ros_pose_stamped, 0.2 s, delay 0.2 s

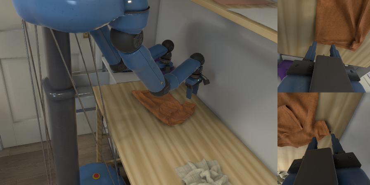R 609 -1 876, 10 5 -99, 94 33 11, 48. L 542 225 861, -5 0 -100, -100 0 5, 47. Base. Camera -290 -1008 1665, 41 75 -52, 89 -44 7
right_pose: {position: {x: 0.6090, y: -0.0007, z: 0.8756}, orientation: {x: 0.576, y: 0.816, z: 0.050, w: 0.028}}
right_gripper: {position: 0.0483}
left_pose: {position: {x: 0.5424, y: 0.2248, z: 0.8610}, orientation: {x: 0.706, y: -0.708, z: -0.017, w: 0.020}}
left_gripper: {position: 0.0472}
base: {forward: 0.0000, left: 0.0000, turn_left: 0.000}

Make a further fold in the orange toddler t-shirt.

right_pose: {position: {x: 0.6092, y: -0.0006, z: 0.8621}, orientation: {x: 0.576, y: 0.816, z: 0.050, w: 0.028}}
left_pose: {position: {x: 0.5420, y: 0.2249, z: 0.8475}, orientation: {x: 0.706, y: -0.708, z: -0.017, w: 0.020}}
base: {forward: 0.0000, left: 0.0001, turn_left: 0.000}
